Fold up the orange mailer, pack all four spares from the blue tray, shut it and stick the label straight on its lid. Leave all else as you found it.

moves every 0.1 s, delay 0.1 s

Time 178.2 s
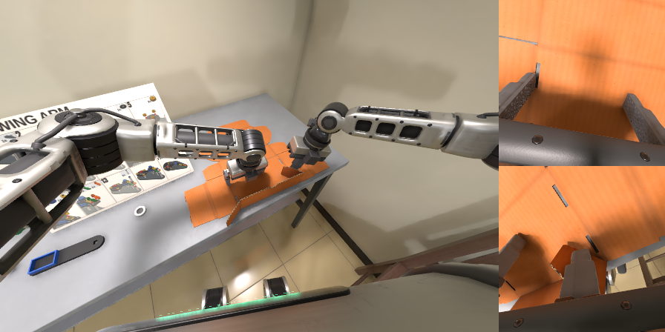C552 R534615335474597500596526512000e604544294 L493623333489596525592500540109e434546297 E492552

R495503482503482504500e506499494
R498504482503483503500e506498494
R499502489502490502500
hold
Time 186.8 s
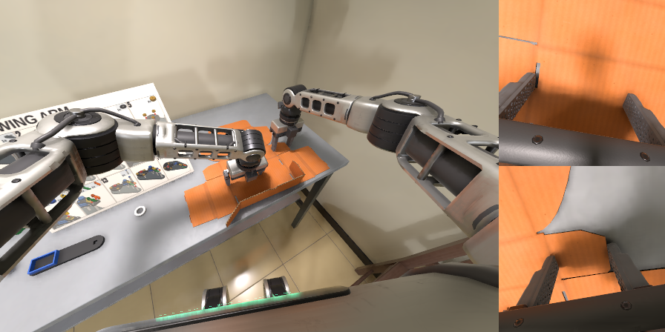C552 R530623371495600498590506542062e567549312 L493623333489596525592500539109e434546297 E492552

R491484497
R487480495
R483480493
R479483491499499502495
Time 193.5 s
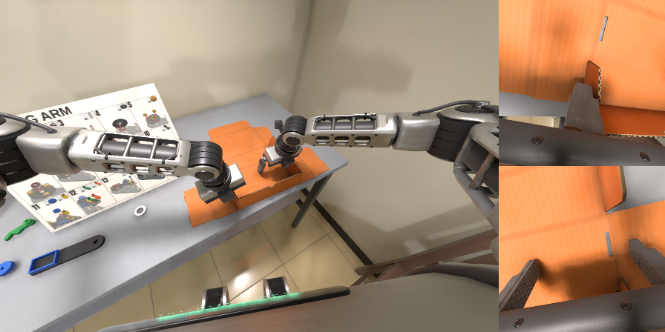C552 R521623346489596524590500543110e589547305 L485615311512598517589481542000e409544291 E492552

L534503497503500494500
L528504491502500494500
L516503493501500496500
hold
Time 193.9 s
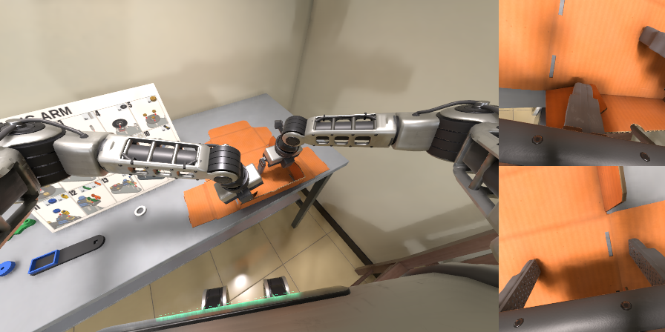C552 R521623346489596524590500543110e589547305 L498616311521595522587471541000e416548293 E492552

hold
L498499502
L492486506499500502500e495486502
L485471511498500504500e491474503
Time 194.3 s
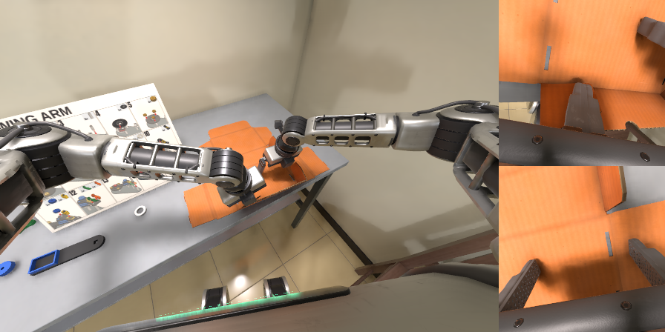C552 R521623346489596524590500543110e589547305 L499616310522595522586470541000e417549293 E492552

L484462510498500504500e490471502
L487463505498500503500e490475500
L492477502
L497493502
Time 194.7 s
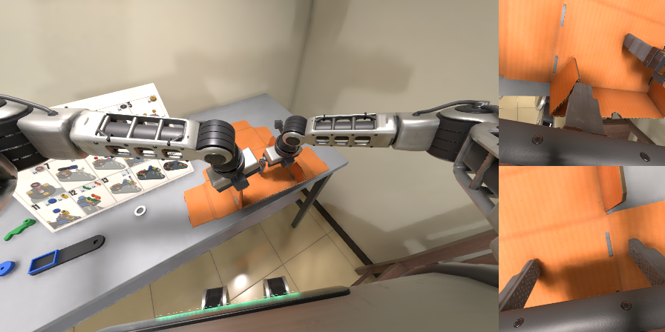C552 R521623346489596524590500543110e589547305 L494601313518596520588475541000e413538293 E492552

hold
hold
hold
hold
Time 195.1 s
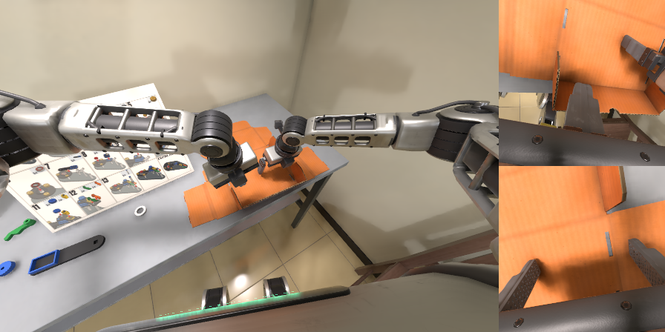C552 R521623346489596524590500543110e589547305 L493599313517596520588476541000e412537293 E492552

L500502503
hold
L500502502
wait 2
L509505484499500501500
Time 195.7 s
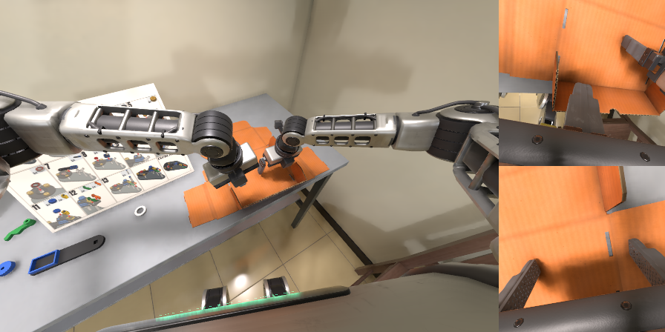C552 R521623346489596524590500543110e589547305 L493599313517596520588476541000e412537293 E492552

L518508466498500501500
L520515461497500502500
L516522469e522512506
L507527488
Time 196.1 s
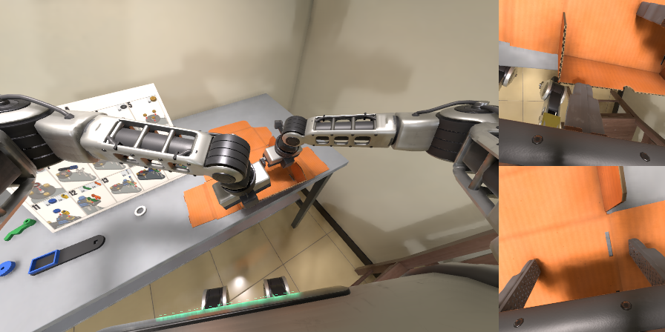C552 R521623346489596524590500543110e589547305 L500603299515597518588479542000e418540295 E492552

L498527506499500500500
L491517519
L490502522
L493480515
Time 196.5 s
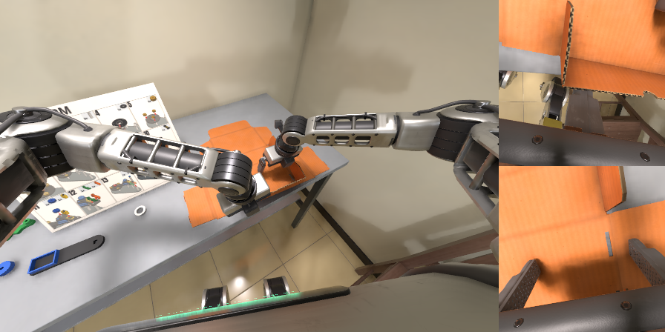C552 R521623346489596524590500543110e589547305 L499611301515597517588479542000e420544295 E492552

L495465507499500500515
L484473515498501502500
L471491530496500503523e479487493
L465501538495500503500e477491491
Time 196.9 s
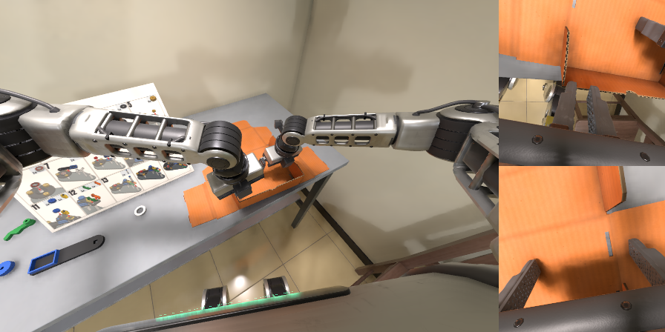C552 R520623346488596524590500543110e589547305 L493601307514598515589481542027e415538295 E492552

L465503540495500502512e482494492
L465503539496501502500
L464503540496501503513
L464503539496500503500
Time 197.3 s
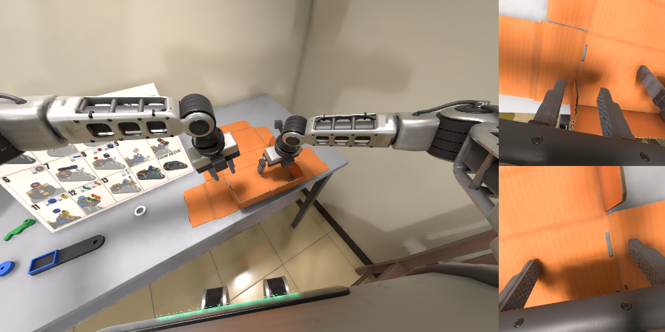C552 R521623346489596524590500543110e589547305 L478601323510599509590487542052e407535291 E492552

L466505538496500503507
L471518531497500502500
L478533522497500502500
L486545512e507519501
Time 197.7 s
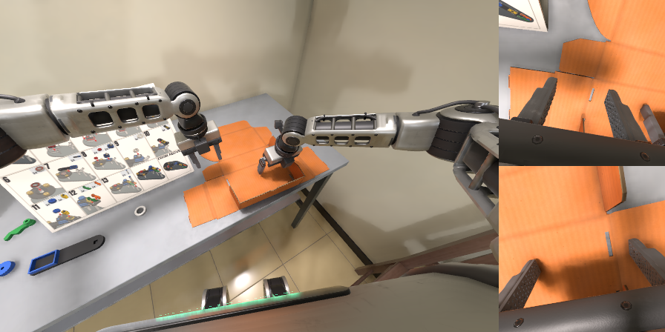C552 R521623346489596524590500543110e589547305 L464606337507600504590492543060e406537290 E492552

L494547505e507520500
L498532501e503513499
L500514501
L502508503
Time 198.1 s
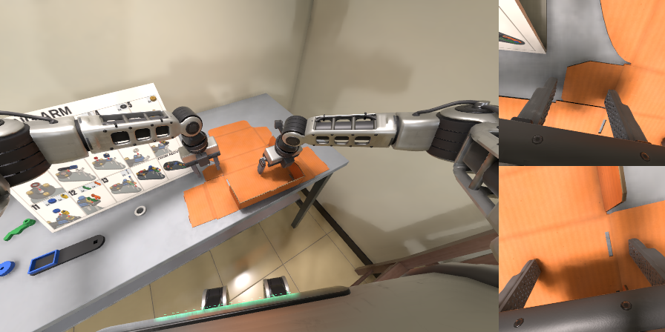C552 R521623346489596524590500543110e589547305 L462621338506600503590493543060e408544290 E492552

L504513503
L503511502
L501505502
L504504504
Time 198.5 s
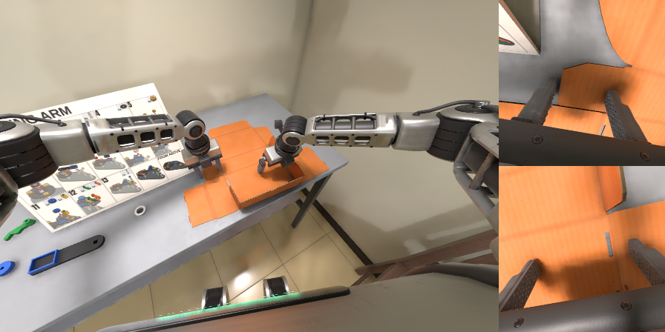C552 R521623346488596524590500543110e589547305 L463623338506600503590494543060e410546290 E492552

L507503505
L507501505
L505498504
L506493504
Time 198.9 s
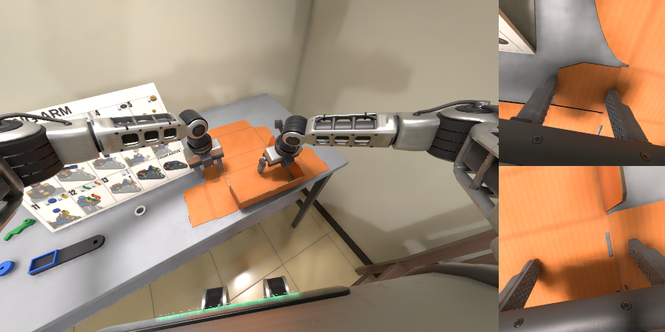C552 R521623346489596524590500543110e589547305 L464623339505600502590495543061e411546291 E492552

L507488505
L510483506
L514479508
L519479510
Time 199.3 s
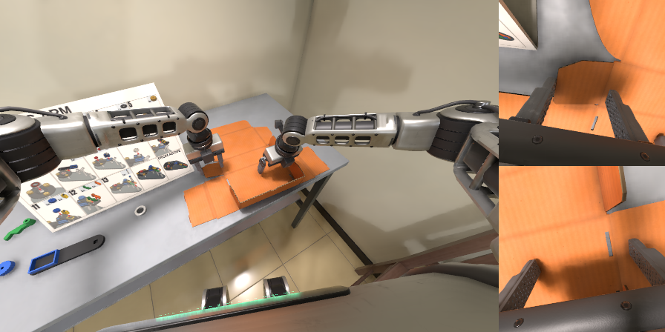C552 R521623346489596524590500543110e589547305 L465618340504600502590495543062e412544292 E492552

L523482512501501497495
L527488513
L530495515502500497500e521497508
L531508516504500497486e523502507
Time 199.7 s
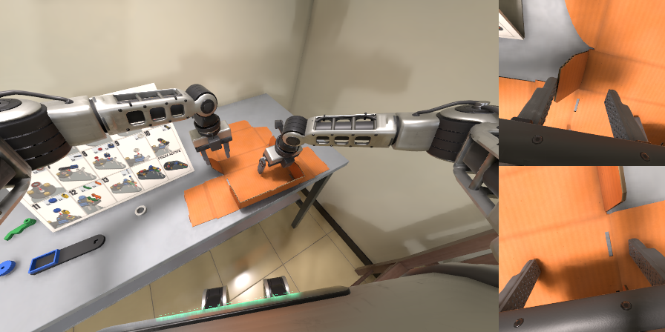C551 R521623347488596524590500543110e589547305 L472608344504600502590496543060e417540295 E492552

L530520515506500496477
R501519500 L523533512507500496500
L514539508508499498500
R501519500 L509534507510499497500
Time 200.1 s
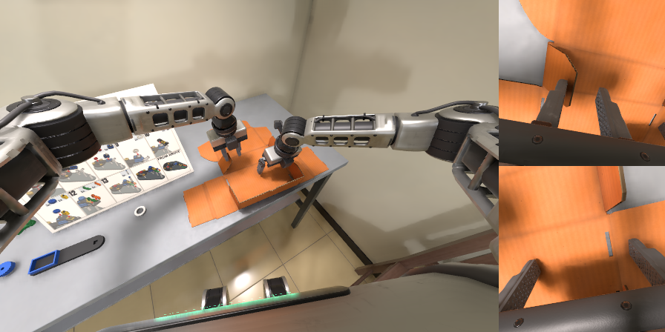C552 R520623346488596524590500543110e589547305 L483614348507599510590489543036e426541297 E492552

L508521506509499497500
L505513504505500498500
hold
L502505502500500500497
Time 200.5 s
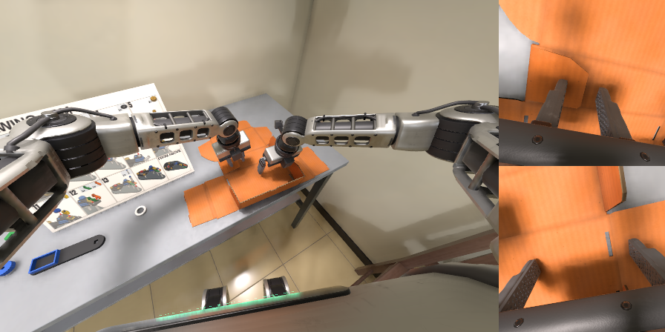C552 R521623346489596524590500543110e589547305 L486621350509597521589483542037e427547297 E492552

L502502502499500500510
L502486502495501500504
L497469501491501501500
L490459500491501502500e496474504
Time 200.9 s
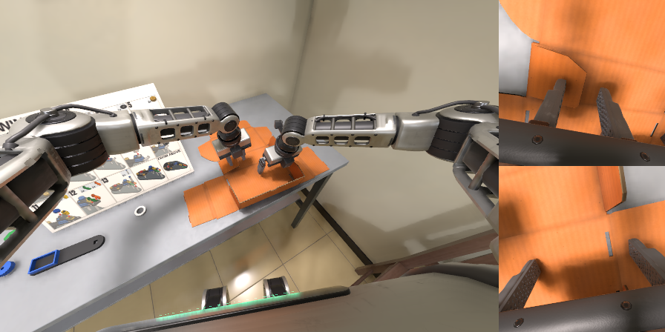C552 R521623346489596524590500543110e589547305 L486616350508598516590485542040e428546297 E492552

L480464496493500505500
L467478493497500508500
L460492492499500510500
L471500495500500507500
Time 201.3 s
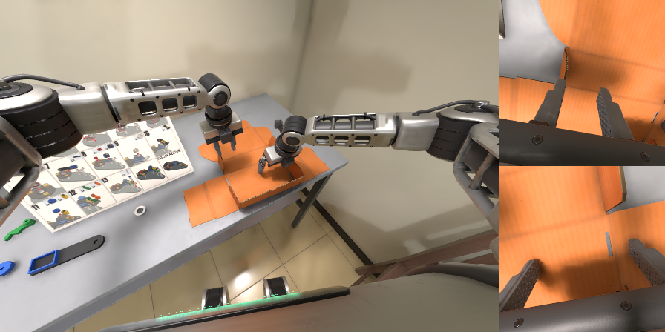C552 R521623346489596524590500543110e589547305 L476603347500600510590496542040e423536297 E492552

hold
L499502502
hold
hold
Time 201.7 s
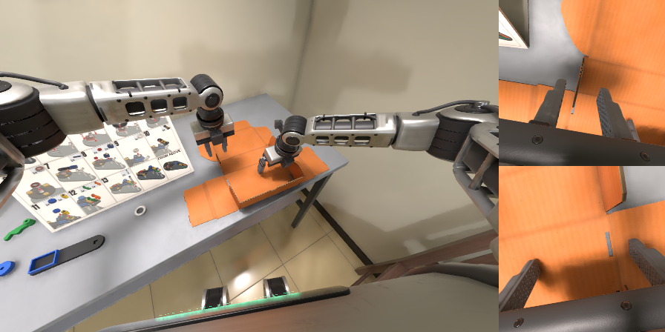C552 R521623346489596524590500543110e589547305 L471603345496599510591500543040e418535296 E492552

L500515504499500500496
L499527506
L498533507500500500496
L498530506
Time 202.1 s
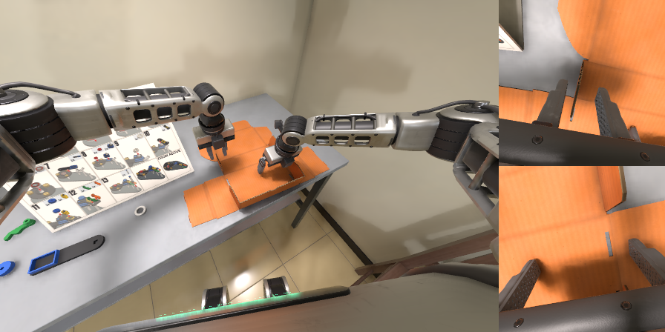C552 R521623346489596524590500543110e589547305 L471610346496599509590500543031e420538296 E492552

L499520504500500500496
hold
L500502502500500500496
hold
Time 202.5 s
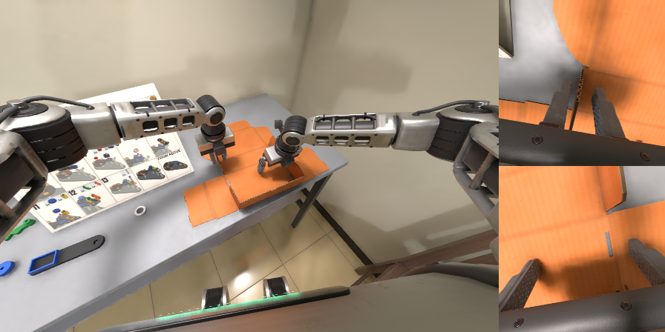C552 R521623346489596524590500543110e589547305 L470616347496599510591500542023e421542296 E492552

L499502502500500500496
hold
L500502502499500500496
Le502497501
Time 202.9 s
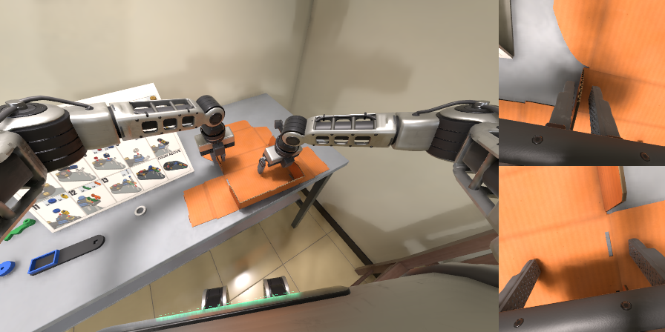C552 R521623346489596524590500543110e589547305 L470616347496599510591500542015e421542296 E492552

L500502502499500500495
L500501502500500500500
L500502501500500500497
L500502502
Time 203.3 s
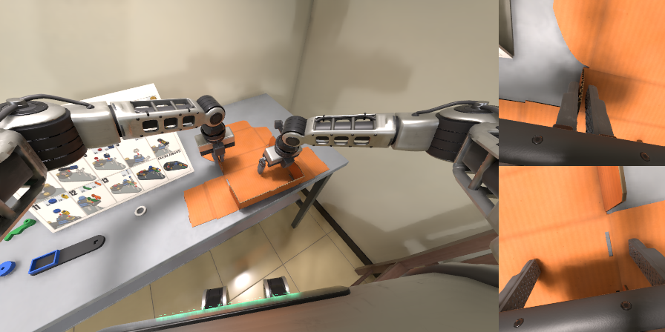C552 R521623346489596524590500543110e589547305 L470616347495599510591500542004e421542296 E492552

L500502502499500500497
hold
hold
L501501501501500500500
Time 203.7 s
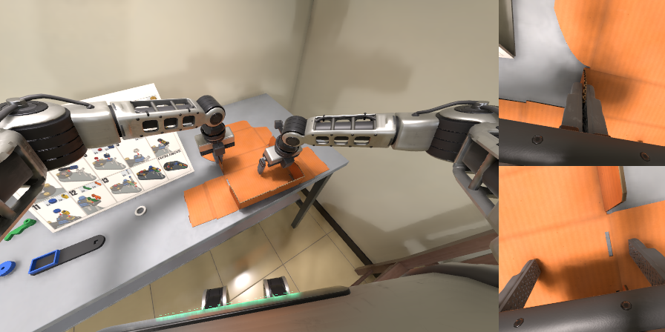C552 R521623346489596524590500543110e589547305 L470616347495599510591500542002e422542296 E492552

L503498498506500502500
L505494493511500505505
L507492489511500505500
L509492485509501503500
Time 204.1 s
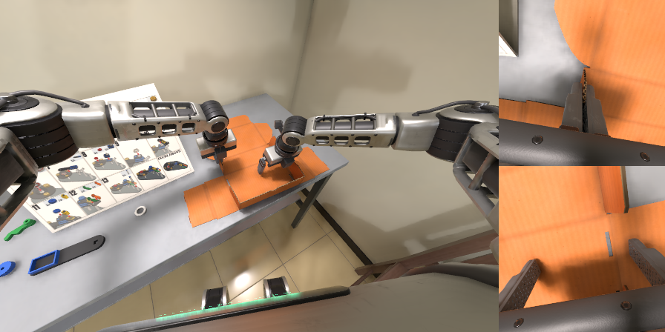C552 R521623346489596524590500543110e589547305 L471614345489597522590501543003e420540296 E492552

L510494483505501502500
L512496482502501500500
L513499481499501499505e501495501
L513502479
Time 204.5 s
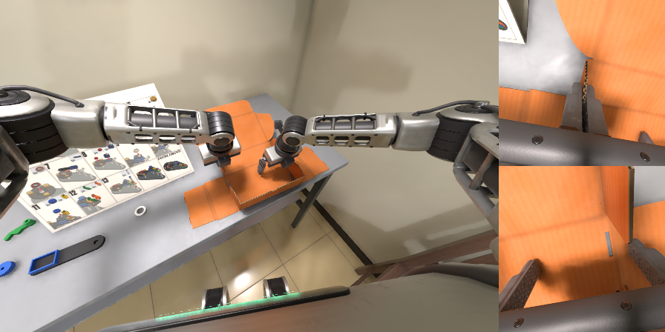C552 R521623346488596524590500544110e589547305 L473612339485594532590500543003e419537296 E492552

L514507479
L513510480
L512514481
L511516483
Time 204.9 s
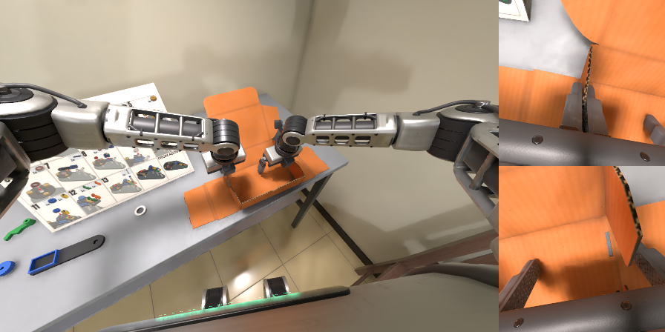C552 R521623346488596524590500544110e589547305 L477612332484594531590500544003e420536296 E492552

L509514488
hold
hold
hold
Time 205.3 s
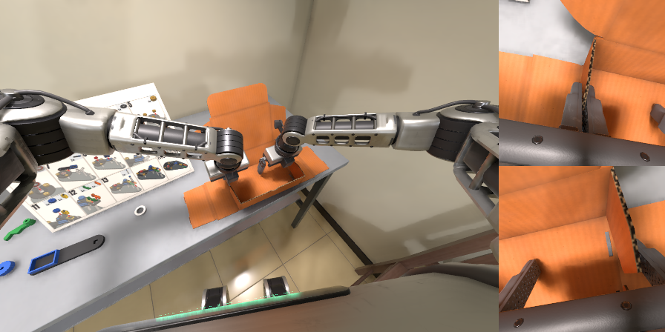C552 R521623346488596524590500544110e589547305 L479615329485594531590500543003e421539297 E492552

L501504502499501499490
L501503503500500500500
L501505502503500502500
L502507500505500503500
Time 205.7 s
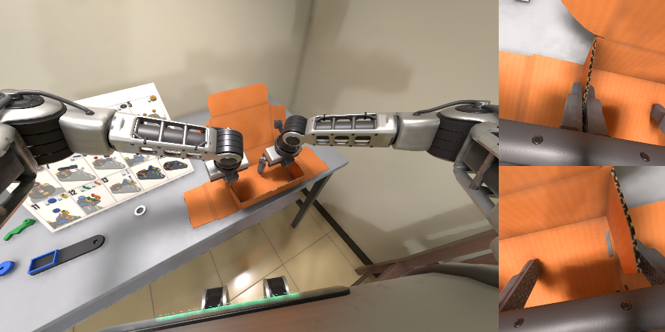C552 R520623346488596524590500544110e589547305 L479615328484594531590500544002e421539297 E492552

L502510499506501503500
L503512498506501503500
L503515498505501502500
L503517497504502502500
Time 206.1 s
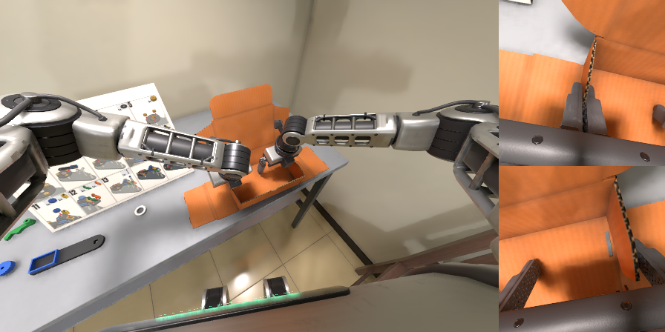C552 R520623346488596524590500544110e589547305 L479616328479588542589500545002e424540297 E492552

L503520497503502502500
L502520498502501501500e508508500
L501516501500502500500
hold
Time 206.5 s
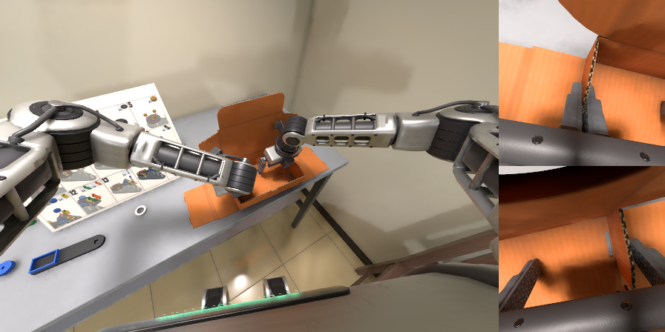C551 R520623346488596524590500544110e589548305 L480620326476584549589500545003e428543298 E492552

L500511503
hold
R501515500
R502497499498501499500
R503475498497501498500e504484502
R503454498496501498500e507474502
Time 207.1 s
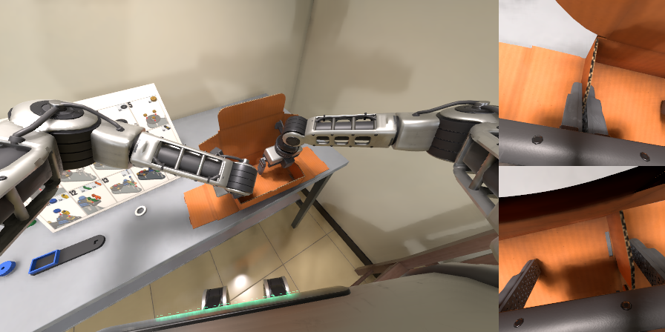C552 R521623345489597523590500544110e589547304 L481620325476584549590500544003e429542297 E492552

R506449496495500498492e508475500
R519462501493500498500e511481496 L499510501499500500500
R533476509492500498486e515485492
R543489516491499499500
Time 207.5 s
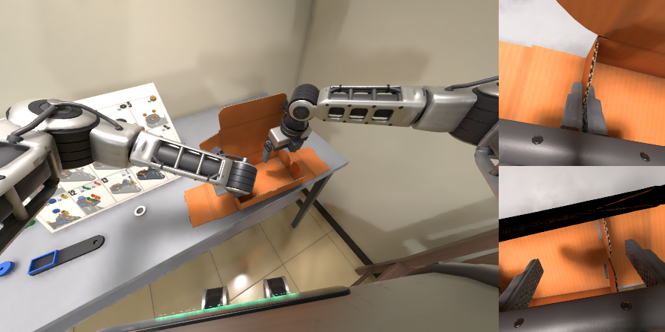C552 R525604344492598516590500544102e593537304 L481619326476584548590500544002e428542297 E492552

R546498519491499499490
R548503521492500499500
R546506521493500499495
R540518517494500499500
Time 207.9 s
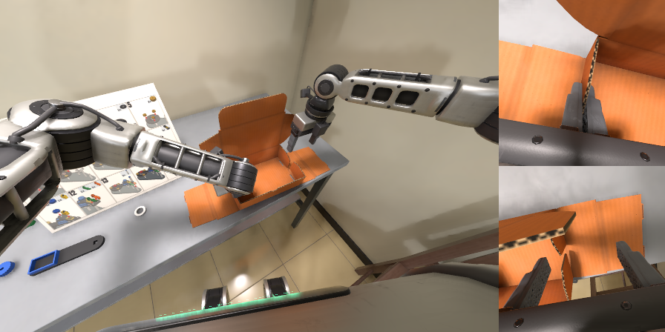C552 R544601352493600504590504544082e599535300 L481620325476584548590500544002e429542297 E492552

R530532513495500500500
R518544509e493516503
R508547505e492516503
R502532502
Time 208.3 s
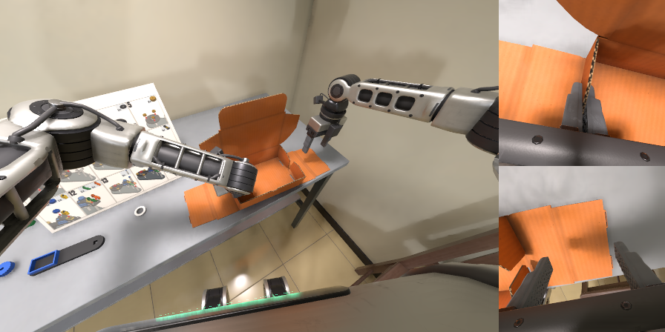C552 R557613357493600496590508544077e598540300 L481620325476584548590500544002e428542297 E492552

hold
R500502501
hold
hold
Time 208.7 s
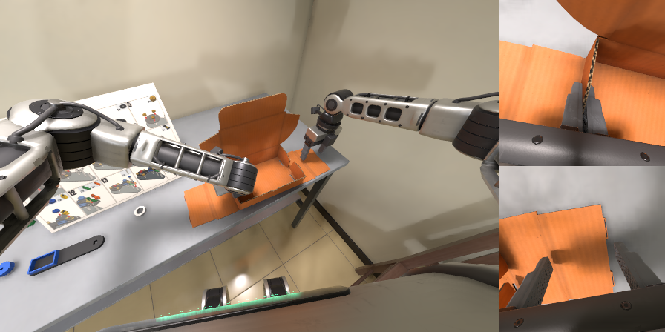C552 R558620358493600497590507544077e596543301 L481619326476584548590500544002e429542297 E492552

hold
R500507498500501500500
R500513496500502500500
R500511497
R499504500
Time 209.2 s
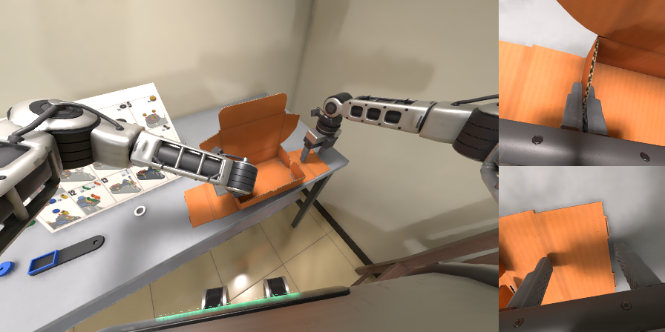C552 R558623356493600497590507542077e597544300 L481619326476584548590500544002e429542297 E492552

R495503498
R491502496
R490500496
R493497498
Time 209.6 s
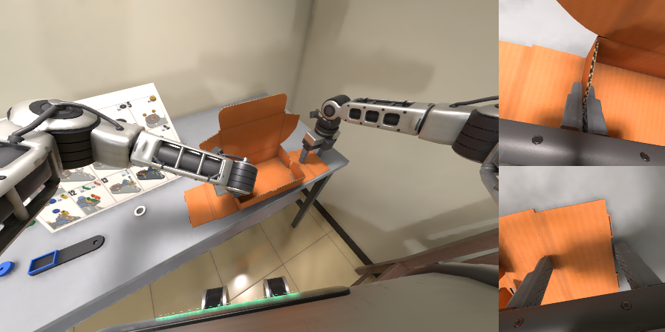C552 R556623356494600498591506542078e597544300 L481619326476584548590500544002e428542297 E492552

R492492498
R491488498499499501495
R486483496499499502500
R480478493498499503493
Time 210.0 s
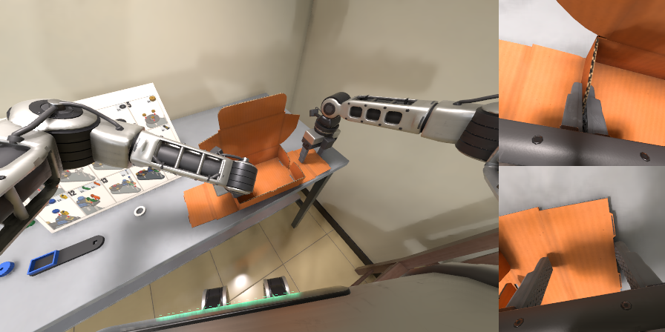C552 R556620355495600498591505542077e597543300 L480619325476584548590500545002e428542297 E492552

R473477490
R467482488498499504500
R463490486e494496505
R466497487498498505474e494497505
